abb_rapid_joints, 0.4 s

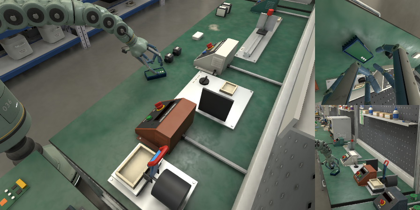R joints -1 28 -8 5 -5 13 11, 826 165 63, 57 9 -81, 80 13 58, 44, tips 0 35 126, 48 -16 191, 14 20 191, -14 20 191, -48 -16 191. Torso joints 204. Camera 708 -641 655, 10 66 -74, 99 -16 -1
MoveAbsJ [-0.9,28.2,-8.2,5.4,-5.3,12.8,11.4], vmax, fine, tool0;
g_MoveTo 44.1;
Set_thumb [0.0,35.4,126.2];
Set_index [48.3,-15.7,191.4];
Set_middle [14.5,19.9,191.1];
Set_ring [-14.5,19.9,191.1];
Set_little [-48.3,-15.7,191.4];
Set_torso [204.2];

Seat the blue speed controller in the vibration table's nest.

MoveAbsJ [-1.0,28.7,-7.9,5.9,-6.0,11.7,11.7], vmax, fine, tool0;
g_MoveTo 44.0;
Set_thumb [0.0,35.3,124.8];
Set_index [48.6,-16.1,191.5];
Set_middle [15.1,20.9,191.7];
Set_ring [-15.1,20.9,191.7];
Set_little [-48.6,-16.1,191.5];
